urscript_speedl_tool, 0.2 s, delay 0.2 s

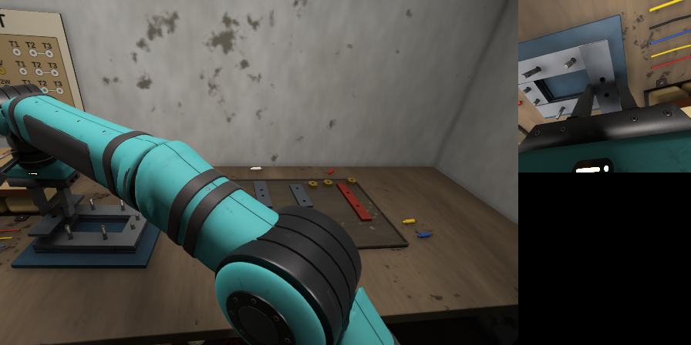R -417 390 477, 0 100 1, -100 0 -6, 40. Camera 465, 3 48 87, 100 -7 0

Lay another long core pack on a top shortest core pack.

speedl(in_tool([0.004, 0.003, 0.036, -0.01, -0.02, 0.00]), a=5)
rq_move(254)
